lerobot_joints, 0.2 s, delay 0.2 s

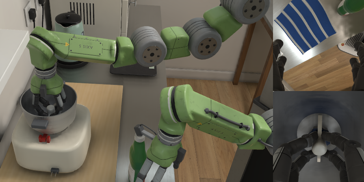R joints 21 44 29 31 132 130 -30, 632 -412 186, 1 -1 -100, -79 62 -1, 0, tips 19 -5 145, 18 10 145, -18 8 145, -18 -7 145. L joints -26 4 63 52 117 152 162, 515 -13 200, 9 -4 -100, -94 -34 -7, 126, tips 18 74 147, 18 -74 147, -18 -74 147, -18 74 147. Torso joints 823. Base. Camera 921 389 925, -49 -62 -62, -81 58 6
{"right_j1.pos": 21.1, "right_j2.pos": 44.5, "right_j3.pos": 28.9, "right_j4.pos": 30.5, "right_j5.pos": 132.3, "right_j6.pos": 130.3, "right_j7.pos": -30.3, "right_grip.pos": 0, "right_thumb_x.pos": 18.9, "right_thumb_y.pos": -5.1, "right_thumb_z.pos": 144.6, "right_index_x.pos": 18.4, "right_index_y.pos": 10.1, "right_index_z.pos": 144.6, "right_middle_x.pos": -18.4, "right_middle_y.pos": 8.4, "right_middle_z.pos": 145.0, "right_ring_x.pos": -18.4, "right_ring_y.pos": -7.0, "right_ring_z.pos": 144.7, "left_j1.pos": -25.8, "left_j2.pos": 3.8, "left_j3.pos": 63.3, "left_j4.pos": 52.5, "left_j5.pos": 116.8, "left_j6.pos": 151.6, "left_j7.pos": 162.4, "left_grip.pos": 100, "left_thumb_x.pos": 18.4, "left_thumb_y.pos": 74.0, "left_thumb_z.pos": 146.6, "left_index_x.pos": 18.4, "left_index_y.pos": -74.1, "left_index_z.pos": 146.5, "left_middle_x.pos": -18.4, "left_middle_y.pos": -74.1, "left_middle_z.pos": 146.5, "left_ring_x.pos": -18.4, "left_ring_y.pos": 74.1, "left_ring_z.pos": 146.5, "t1.pos": 823.0, "forward.pos": 0.0, "left.pos": 0.0, "turn_left.pos": 0.0}

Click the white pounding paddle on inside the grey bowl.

{"right_j1.pos": 21.1, "right_j2.pos": 43.4, "right_j3.pos": 31.6, "right_j4.pos": 30.0, "right_j5.pos": 130.3, "right_j6.pos": 133.3, "right_j7.pos": -32.4, "right_grip.pos": 0, "right_thumb_x.pos": 17.8, "right_thumb_y.pos": 30.2, "right_thumb_z.pos": 117.3, "right_index_x.pos": 18.4, "right_index_y.pos": -38.9, "right_index_z.pos": 101.9, "right_middle_x.pos": -18.4, "right_middle_y.pos": -40.7, "right_middle_z.pos": 100.2, "right_ring_x.pos": -18.4, "right_ring_y.pos": 40.8, "right_ring_z.pos": 100.3, "left_j1.pos": -25.9, "left_j2.pos": 3.7, "left_j3.pos": 63.8, "left_j4.pos": 52.2, "left_j5.pos": 116.5, "left_j6.pos": 151.9, "left_j7.pos": 162.2, "left_grip.pos": 100, "left_thumb_x.pos": 18.4, "left_thumb_y.pos": 74.0, "left_thumb_z.pos": 146.6, "left_index_x.pos": 18.4, "left_index_y.pos": -74.1, "left_index_z.pos": 146.5, "left_middle_x.pos": -18.4, "left_middle_y.pos": -74.1, "left_middle_z.pos": 146.5, "left_ring_x.pos": -18.4, "left_ring_y.pos": 74.1, "left_ring_z.pos": 146.5, "t1.pos": 821.6, "forward.pos": 0.0, "left.pos": 0.0, "turn_left.pos": 0.0}
